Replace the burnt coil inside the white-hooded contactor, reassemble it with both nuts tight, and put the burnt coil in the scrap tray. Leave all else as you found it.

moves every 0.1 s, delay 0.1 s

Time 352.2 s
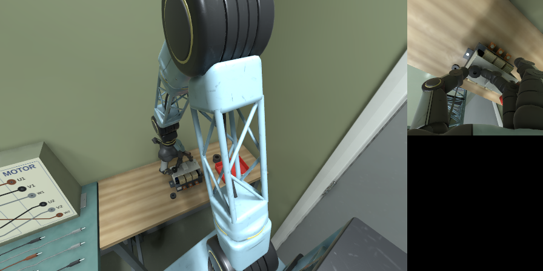C541 R463667385501600502558498581026t500474675i530593677m500523677r470593677e501509320

R501499500500470500500t500494500i500515493m500506500r500515493
R500500500500459500500i500517491r500517491
R500500500500455500500i500517490m500503501r500517490
R500500500500454500500i500516489r500516489e511501505
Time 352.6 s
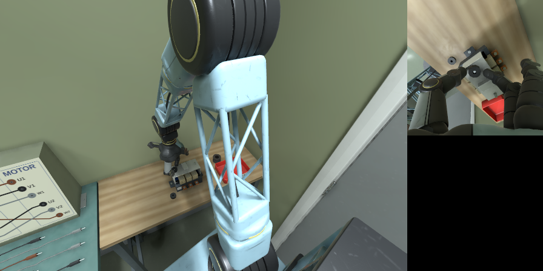C541 R463667385500600502518498598037t500469675i530606670m500529677r470606671e503509321

R501500500500454500500i500514489r500514490
R501500500500454500500i500511491r500511491
R500500500500455500500r500506495
R500499500501455500500
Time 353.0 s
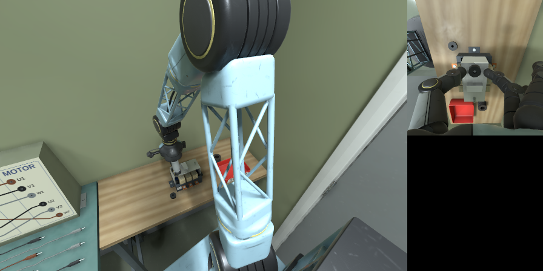C541 R464666385499600502455498589038t500468675i530622659m500529678r470622659e507509323

R500498500501455500500i500502499
R500497499500454500500r500501499
R500497500500454499500
R500498501500454499500
